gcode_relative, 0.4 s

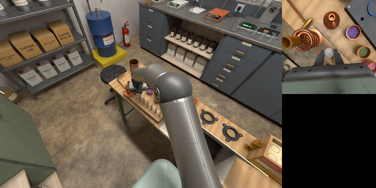R 331 589 91, 11 14 -98, 79 -61 0, 30. Base. Head 46 53. Camera -16 203 765, 42 43 -80, 71 -70 0

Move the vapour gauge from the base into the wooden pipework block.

G91 G1 X-12.8 Y1.5 Z-8.9 A0.0 B-0.1 C0.7 S21.0
